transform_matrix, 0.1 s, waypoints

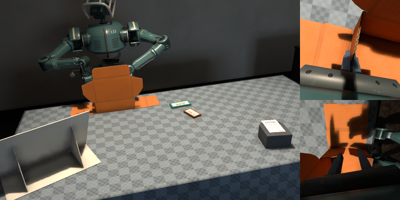R 452 -156 112, -1 0 -100, -98 -21 0, 40. L 482 118 23, 38 -1 -92, -1 -100 0, 3. Base. Camera 2188 -45 853, -89 14 -44, 19 98 -6
right matrix: 0.214 -0.977 -0.005 0.452 -0.977 -0.214 0.002 -0.156 -0.003 0.005 -1.000 0.112; gripper: 0.040
left matrix: 0.924 -0.015 0.383 0.482 -0.012 -1.000 -0.009 0.118 0.383 0.004 -0.924 0.023; gripper: 0.003
base: 0.000 0.000 0.000

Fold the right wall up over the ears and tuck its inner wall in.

right matrix: 0.513 -0.858 -0.006 0.451 -0.858 -0.513 0.000 -0.196 -0.003 0.005 -1.000 0.110; gripper: 0.000
left matrix: 0.925 -0.016 0.381 0.482 -0.016 -1.000 -0.005 0.120 0.381 -0.002 -0.925 0.009; gripper: 0.000
base: 0.000 -0.001 0.000
